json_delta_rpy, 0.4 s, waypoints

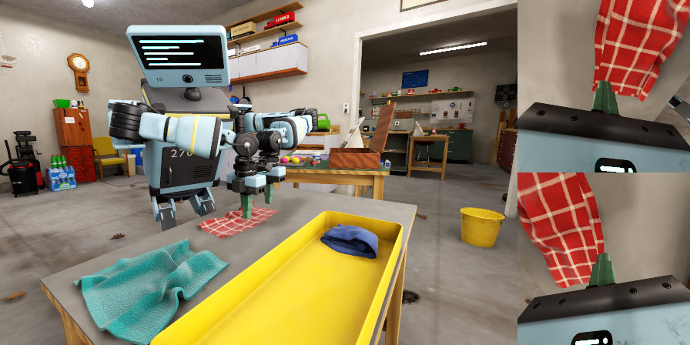R 559 0 49, -1 0 -100, 93 36 -1, 0. L 480 137 49, -1 0 -100, -93 -36 1, 0. Base. Camera 1165 -348 302, -83 54 -18, 55 84 -2

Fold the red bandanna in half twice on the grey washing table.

{"right": {"position": {"x": -0.8, "y": 0.5, "z": -28.3}}, "left": {"position": {"x": -0.1, "y": 0.2, "z": -26.7}, "rotation": {"roll": 0.0, "pitch": 0.1, "yaw": 0.0}}, "base": {"forward": 0.0, "left": 0.1, "turn_left": 0.0}}
